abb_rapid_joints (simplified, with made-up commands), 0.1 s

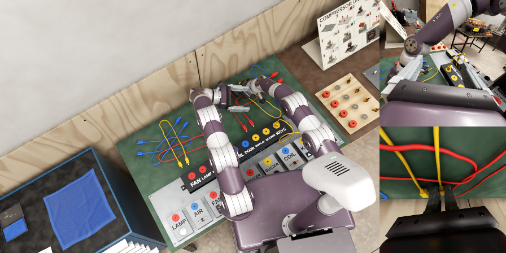R joints -13 86 -3 52 -127 -23 101, 674 31 14, 40 42 -81, -73 69 0, 15. L joints 7 58 23 56 -112 -92 -140, 521 37 212, -19 -96 -22, -98 20 1, 94. Torso joints 797. Base. Camera -149 258 1554, 40 4 -91, -17 -98 -12
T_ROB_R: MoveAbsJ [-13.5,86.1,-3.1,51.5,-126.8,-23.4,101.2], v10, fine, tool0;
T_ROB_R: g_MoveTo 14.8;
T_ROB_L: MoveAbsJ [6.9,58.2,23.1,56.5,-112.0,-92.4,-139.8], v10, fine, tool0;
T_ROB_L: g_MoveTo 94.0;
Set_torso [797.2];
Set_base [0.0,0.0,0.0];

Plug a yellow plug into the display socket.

T_ROB_R: MoveAbsJ [-13.5,82.7,-2.5,54.5,-126.4,-23.2,100.7], v150, fine, tool0;
T_ROB_R: g_MoveTo 0.0;
T_ROB_L: MoveAbsJ [7.0,58.0,23.2,56.7,-112.0,-92.4,-140.0], v10, fine, tool0;
Set_base [-0.1,-0.1,0.0];
